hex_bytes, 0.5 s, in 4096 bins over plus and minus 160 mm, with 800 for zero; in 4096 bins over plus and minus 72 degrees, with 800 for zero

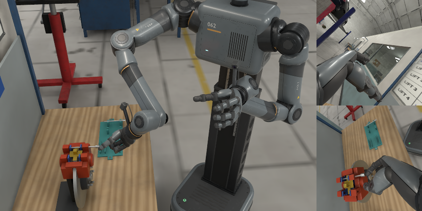R -209 854 872, -86 40 -32, 10 74 67, 9, tips 16 28 123, 25 65 125, 6 44 75, -13 40 66. L 133 535 709, -94 -4 -35, -35 27 90, 96, tips 17 13 122, 29 -106 123, 6 -107 125, -18 -107 121. Camera 1121, 0 60 80, 100 0 0

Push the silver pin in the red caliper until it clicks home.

89F7CD92E7FF801801E6F80080080080080080080080080080080080080580A8137FF800800000800800800800800800800800800800800800
